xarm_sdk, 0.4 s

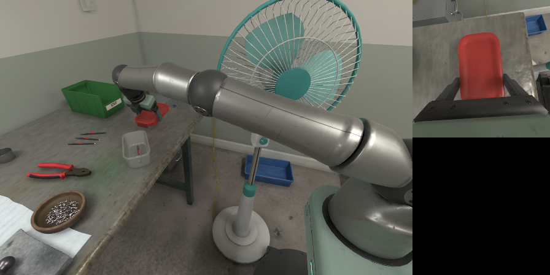R 767 -263 76, 7 -45 -89, -100 -2 -6, 97. Base. Camera 294 328 473, 27 -76 -58, -94 -34 0
arm.set_servo_cartesian([766.6, -263.3, 76.0, -175.9, -27.0, -90.7])
arm.set_gripper_position(751)
base.move(0.0, 0.0, 0.0)

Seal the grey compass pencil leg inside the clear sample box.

arm.set_servo_cartesian([744.5, -208.5, 108.7, -176.3, -25.7, -77.2])
arm.set_gripper_position(674)
base.move(0.0, 0.2, 0.0)
